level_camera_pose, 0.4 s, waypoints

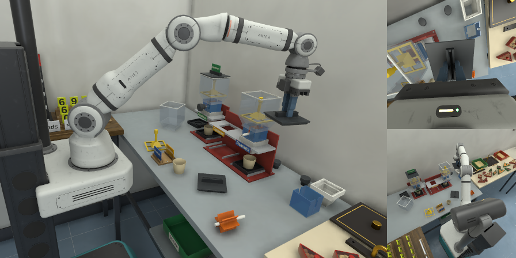R 343 264 854, 0 100 0, 31 0 -95, 16. Base. Camera 585, 3 38 93, 100 -7 0
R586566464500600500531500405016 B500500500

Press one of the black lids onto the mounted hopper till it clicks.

R571547465500600499476499403000
